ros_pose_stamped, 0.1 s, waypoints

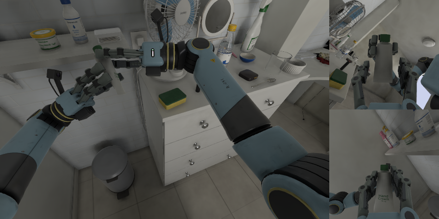R 506 -12 1179, 34 94 1, 74 -27 -61, 35. L 470 -21 1146, -4 -88 48, -69 37 62, 74. Head -21 46. Camera 146 -30 1334, 65 -25 -72, -37 -93 0
right_pose: {position: {x: 0.5058, y: -0.0120, z: 1.1785}, orientation: {x: -0.677, y: -0.194, z: -0.418, w: 0.574}}
right_gripper: {position: 0.0354}
left_pose: {position: {x: 0.4705, y: -0.0212, z: 1.1455}, orientation: {x: 0.467, y: -0.206, z: 0.312, w: 0.801}}
left_gripper: {position: 0.0737}
head: {pan: -0.375, tilt: 0.805}

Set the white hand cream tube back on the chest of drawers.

right_pose: {position: {x: 0.5067, y: -0.0156, z: 1.1785}, orientation: {x: -0.678, y: -0.192, z: -0.416, w: 0.575}}
right_gripper: {position: 0.0000}
left_pose: {position: {x: 0.4716, y: -0.0007, z: 1.1346}, orientation: {x: 0.470, y: -0.213, z: 0.312, w: 0.798}}
head: {pan: -0.378, tilt: 0.797}
